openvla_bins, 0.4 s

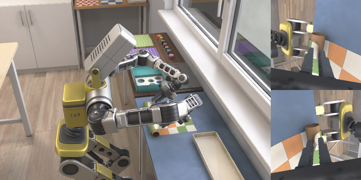R 141 181 1520, -77 59 26, -61 -55 -57, 13. L 113 61 1702, -76 59 26, 64 65 41, 13. Base. Camera 1045, -1 -84 -55

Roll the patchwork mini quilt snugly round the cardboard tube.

120 116 125 170 128 53 57 121 121 117 105 203 90 56 128 128 128
